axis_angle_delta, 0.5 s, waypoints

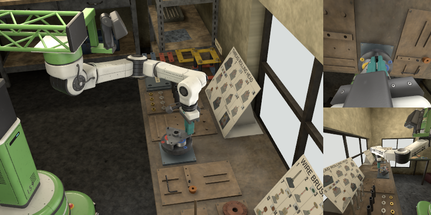R 787 108 924, 0 0 -100, 56 -83 0, 9. Base. Camera 944 -1155 1962, -17 80 -58, 98 18 -5

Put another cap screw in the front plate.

position: 0.0 0.0 -0.1; rotation: 0.00 0.00 -1.00 38.3; gripper: 0.0
base: 0.0 0.0 0.0
